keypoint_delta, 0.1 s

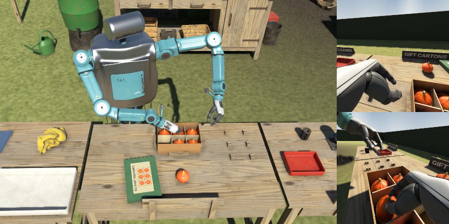R 92 1391 1301, 42 79 45, 73 0 -68, 10, tips 15 28 125, 18 62 126, 7 44 65. L 282 1300 1286, -51 79 -35, -56 0 83, 10, tips 15 -29 124, 15 -65 126, 6 -43 74. Base. Camera 1468, 2 69 72, 100 -2 0

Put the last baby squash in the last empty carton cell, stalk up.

R500499500497500503503500497t500500500i499504500m500500503 L499500499498500503503500495t500500500i500500500m500500500 B500500500
